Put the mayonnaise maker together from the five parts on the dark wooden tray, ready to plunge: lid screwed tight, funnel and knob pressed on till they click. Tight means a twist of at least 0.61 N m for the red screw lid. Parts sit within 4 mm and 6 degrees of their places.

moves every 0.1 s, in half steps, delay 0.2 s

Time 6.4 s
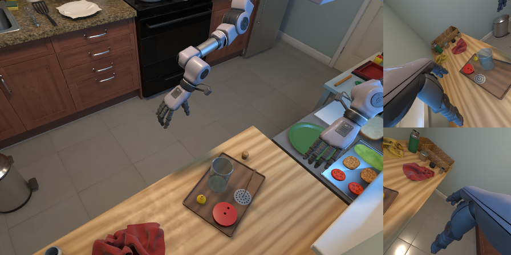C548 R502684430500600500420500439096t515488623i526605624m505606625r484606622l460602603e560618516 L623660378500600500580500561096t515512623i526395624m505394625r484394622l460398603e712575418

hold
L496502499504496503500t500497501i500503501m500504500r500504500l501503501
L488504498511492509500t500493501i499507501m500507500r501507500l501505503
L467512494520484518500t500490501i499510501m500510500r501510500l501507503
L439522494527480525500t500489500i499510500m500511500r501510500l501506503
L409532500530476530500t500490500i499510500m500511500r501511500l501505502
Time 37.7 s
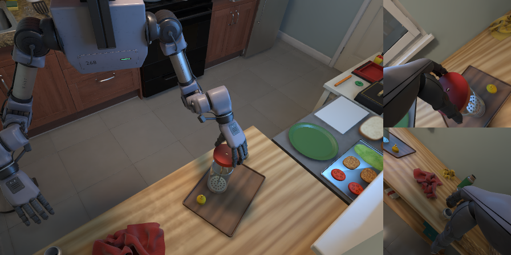C548 R395699342500600500574500433096t515488623i526605624m505606625r484606622l460602603e346686424 L551689392500600500438500579095t515509624i525399625m505399625r485405621l462406607e519691472

L498534500502432500500
L496536499500416500500
L498538498500410498500
L500538500502412498500
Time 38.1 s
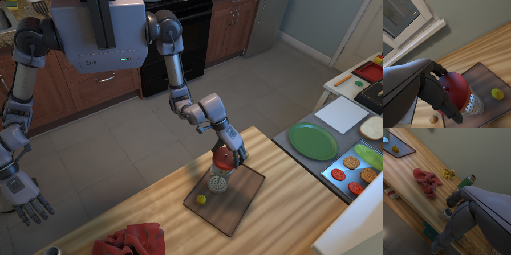C548 R395699343500600500574500433096t515488623i526605624m505606625r484606622l460602603e346686424 L551694392499600500419500558095t515509624i525399625m505399625r485405621l462406607e505694467

L500536500502416500500
L500532500502438500500
L500526500502464498500
L500524502500484498500t501483503i500509501r499503501
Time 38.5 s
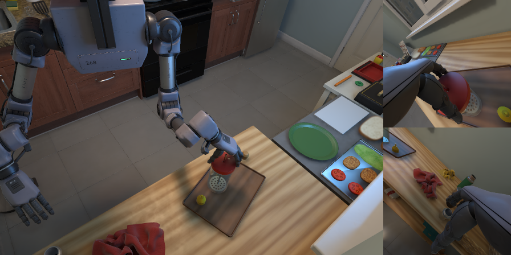C548 R394699342500600500574500433096t515488623i526605624m505606625r484606622l460602603e346686424 L551703392500600500400500494095t514509624i525399625m505399625r485405621l462406607e492693455

L500522502i500509501r499503501
Li500509501r499502501
Li500508502r499501500
Li501508502r499501500
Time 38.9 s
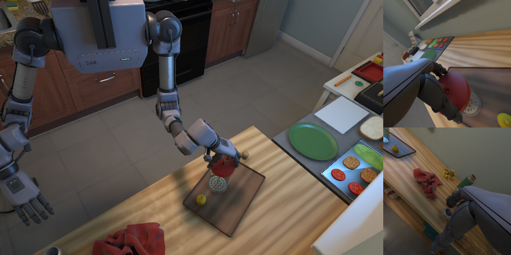C548 R395699343500600500574500433096t515488623i526605624m505606625r484606622l460602603e346686424 L551708393501600500401500483094t515509624i525400625m505399625r485406622l462406607e491693454

Lt501482503i501508502r499501500
L500502500502502500500t501479504i500510502r499502500
L500506500502508500500t501477504i500512502m500508500r499502500
L500508500500516498500t501476504i500512502r499502500
L498510500500530498500i500511502r499502500
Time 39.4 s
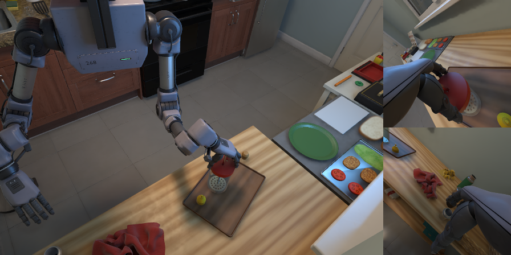C548 R395699342500600500574500433096t515488623i526605624m505606625r484606622l460602603e346686424 L551708393500600500401500484094t515509624i525399625m505399625r485405622l462406607e491693454

L498510500500546498500i500511502r499502500
L498512502500572500500t502476504i500511502r499502500
L498512502500596500500i500511502r499503500
L498510502500612500500i500511502r499503501
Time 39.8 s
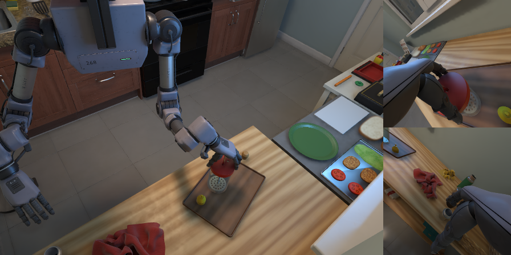C548 R395699342500600500574500433096t515488623i526605624m505606625r484606622l460602603e346686424 L551708392500600500400500499095t515510624i525400625m505399625r485405622l462406607e491694458

L498510502500616498500i501511502r499502501
L498510502500616498500i501510502r499502500
L498510502498614500500i501510502r499501500
L498510502498614502500t500475504i501510502r499501500
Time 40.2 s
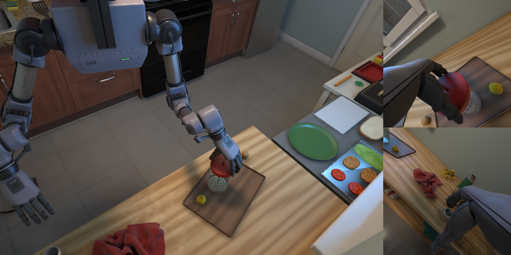C548 R395699342500600500574500433096t515488623i526605624m505606625r484606622l460602603e346686424 L551708392500600500421500561095t515510624i525400625m505400625r485406622l462406607e504695477

L498510502498616502500i501510502r499501500
L498510502500612502500i501511502r499502500
L500510502500614502500i501511502r499502500
L500510502498614502500t499476504i501511502r499502500
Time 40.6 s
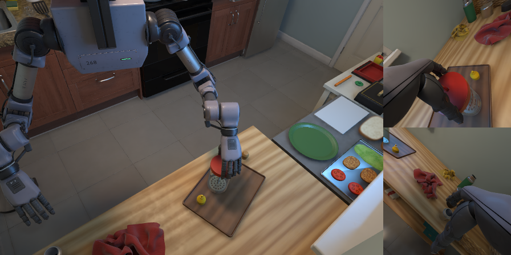C548 R395699343500600500574500433096t515488623i526605624m505606625r484606622l460602603e346686424 L551708393501600501499499600095t516510624i525400625m505400625r485406622l462406607e536681493

L500510502499616504500i501511502r499502500
L500510502500614502500i501511502r499502500
L500510502500606502500i501512502r499502501
L498510502500586502500i501512502m500509501r499502501
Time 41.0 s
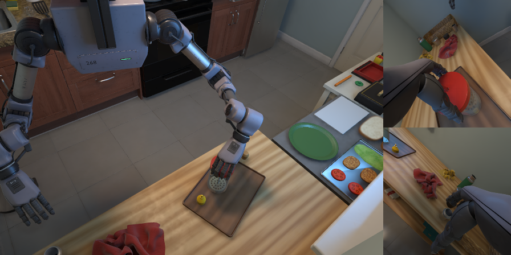C548 R395699343500600500574500433096t515488623i526605624m505606625r484606622l460602603e346686424 L551709393501600500572499570095t516509624i525399625m505399625r485406622l462406607e548672484

L498510500500556502500t499483503i501509502m500507501r499502500
L498510502500530502500t500494502i500503501m500502501r500501500
Lt501500500i500499500m500499500r500500499
Lt500501500r500499500l500499500
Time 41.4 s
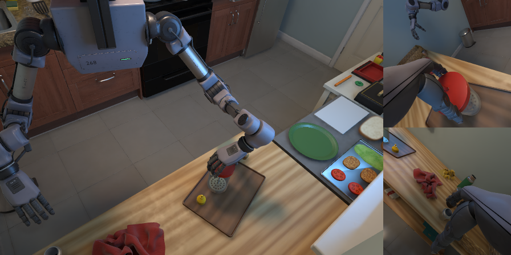C548 R395699342500600500574500433096t515488623i526605624m505606625r484606622l460602603e346686424 L551709393501600499598500518095t516509624i525399625m505399625r485405622l462406607e544676466

Li500499500m500499500r500499500
L500504500m500499500r500498500l500499499
Lt500501500i500498500m500497500r500497500l499497499
Lt500505498i501494498m500493499r499492500l499496498
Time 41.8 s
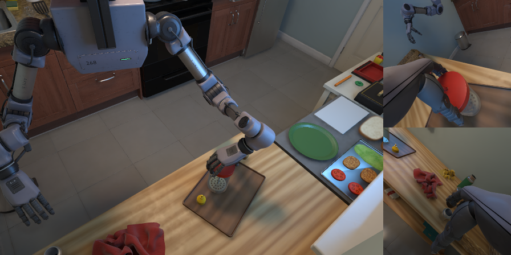C548 R395699342500600500574500433096t515488623i526605624m505606625r484606622l460602603e346686424 L551710393500600500599500513096t516512623i526397625m505397625r485404622l462406607e543676464

Lt499508495i501492496m500492497r499487498l497485492
Lt499506496i501493496m500494498r499488497l497488493
Lt500501499i501493496l498490494
Lt500498501i500496497l499498498
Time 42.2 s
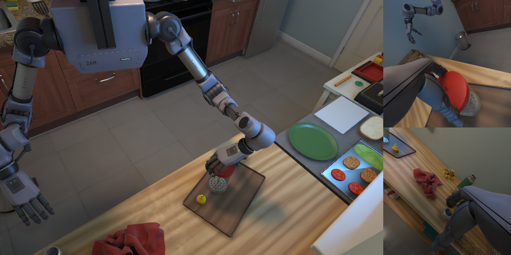C548 R395699342500600500574500433096t515488623i526605624m505606625r484606622l460602603e346686424 L551710393500600500599501513096t516517621i526392623m505391624r484396621l461403606e543676464

Li500499499
Lt500499500i500500499
hold
Li500497498
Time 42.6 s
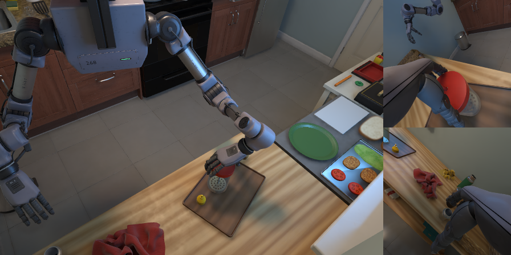C548 R395699342500600500574500433096t515488623i526605624m505606625r484606622l460602603e346686424 L551710393500600500599500513096t516517621i526391623m505388623r483389619l459394600e543676464

L500500500500498500500i500497497
L500500500500484500500i500496496
L500500500500464500500i500498498
L502496500500436500500i500499500
L502492498500410500500
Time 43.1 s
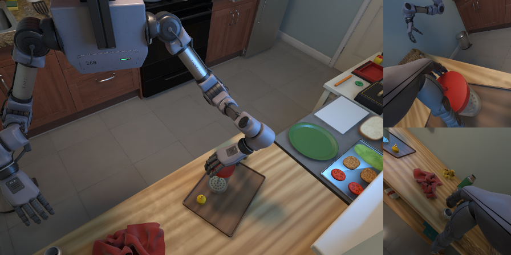C548 R395699342500600500574500433096t515488623i526605624m505606625r484606622l460602603e346686424 L551710393500600500598500517096t516517620i526390622m505388623r483389619l459394600e543676465

L502494500500396500500
L500498500500392500500
L498500500498390500500
L496500499496388501500
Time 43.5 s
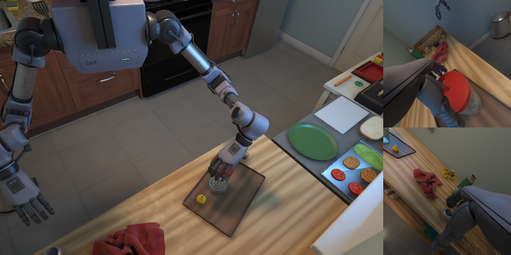C548 R395699342500600500574500433096t515488623i526605624m505606625r484606622l460602603e346686424 L552709393500600501573499569096t515517620i527389621m505388623r483389619l459394600e548672483

L496500501496388501500
L498500500498386498500
L500500500500386498500
L500498498500384498500
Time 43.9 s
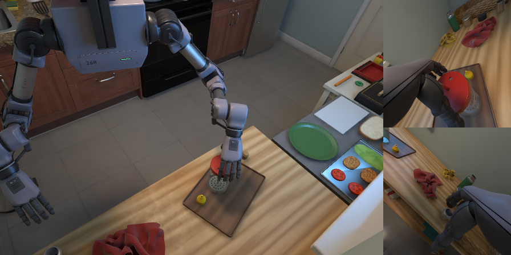C548 R395699343500600500574500433096t515488623i526605624m505606625r484606622l460602603e346686424 L551709393499600500503500600096t515517620i527389622m505388623r483389619l459394600e539678495

L498500500502386500500
L498500500502388500500
L498500500502386500500
L498500500502386498500
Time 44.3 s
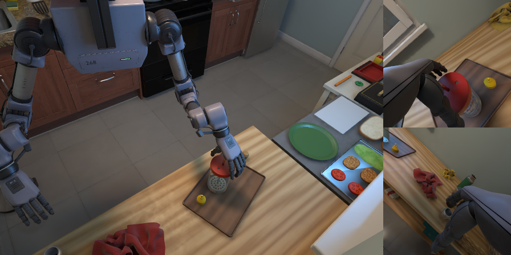C548 R394699342500600500574500433096t515488623i526605624m505606625r484606622l460602603e346686424 L551708393499600499431500572096t515517620i527389622m505388623r483389619l459394600e508694480

L498500498504388498500
L498500498504396499500
L498500498502416500500
L498498500502444500500t500498501i500502501m500503501r500501501l500500501
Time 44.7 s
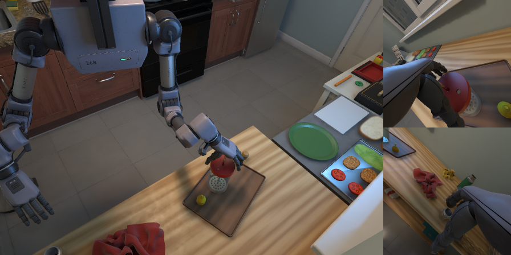C548 R394699342500600500574500433096t515488623i526605624m505606625r484606622l460602603e346686424 L551708393500600499400500501096t515517620i527389622m505388623r483389619l459394600e492694459

L498500502502472500500t500494503i499506503m500506503r500504503l501504503
Lt499492504i499508504m500509503r501508503l501506504
Lt499490503i499510503m500510502r501510502l502508505
Lt500489501i499510501m500511500r501511500l502508504
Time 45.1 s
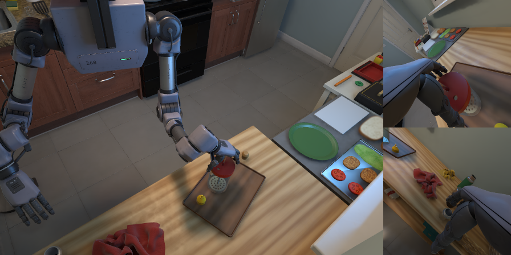C548 R395699342500600500574500433096t515488623i526605624m505606625r484606622l460602603e346686424 L551708393500600500409500458096t516516621i526391623m505391624r483390620l459394601e493691449

Lt500498501i500503501m500499500r501506500l501505502
Lt500490503i500505502m500499500
Lt500480504i499510503m500502501
L500500500500502500500t500476504i499513503m500505501
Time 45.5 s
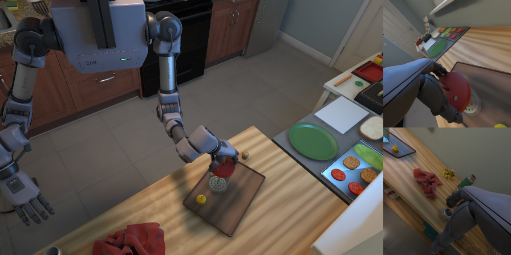C548 R395699342500600500574500433096t515488623i526605624m505606625r484606622l460602603e346686424 L551709393500600500409500457096t515510623i526399625m505399625r485402621l462404606e493691449

L500506502500508500500t501475504i499514503m500507500
L500510502500516500500i499517502m500508500r500502500l500502501
L500510502500528500500i499517502
L500512502502542500500i499515502r500502500
